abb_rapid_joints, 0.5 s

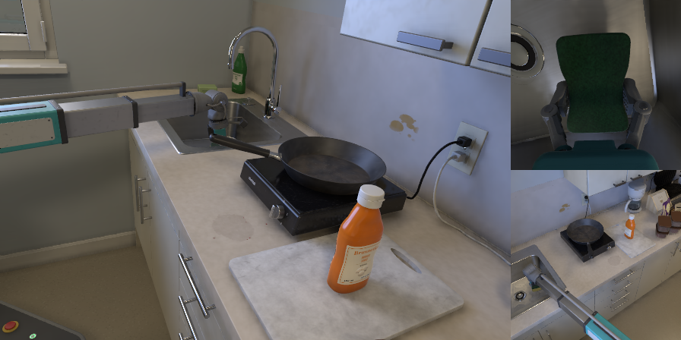R joints 32 178 178 -5 -82 30, 779 -467 839, 8 -15 -99, -87 -49 0, 50. Torso joints 532. Camera -381 -942 1408, 86 25 -45, 32 -94 9
MoveAbsJ [31.5,178.5,178.5,-4.8,-81.6,29.7], vmax, fine, tool0;
g_MoveTo 50.4;
Set_torso [531.8];

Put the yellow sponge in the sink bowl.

MoveAbsJ [31.5,178.0,178.0,-5.1,-81.2,29.8], vmax, fine, tool0;
g_MoveTo 48.6;
Set_torso [473.9];
